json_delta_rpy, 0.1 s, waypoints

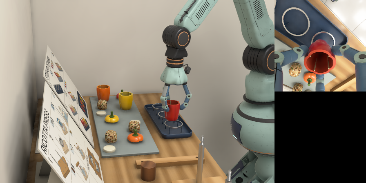R 341 193 103, 1 1 -100, -36 93 0, 50, tips 0 -34 146, 28 16 146, -28 16 146. Camera 482 1495 616, -1 -94 -33, -100 0 2

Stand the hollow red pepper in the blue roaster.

{"arm": {"position": {"x": -10.2, "y": 0.0, "z": -19.9}, "rotation": {"roll": -0.3, "pitch": 0.1, "yaw": -0.5}, "grip": 0.26, "thumb": {"thumb_x": 0.0, "thumb_y": 7.5, "thumb_z": -1.5}, "index": {"index_x": -9.0, "index_y": -5.0, "index_z": -3.0}, "middle": {"middle_x": 9.7, "middle_y": -5.8, "middle_z": -2.9}}}
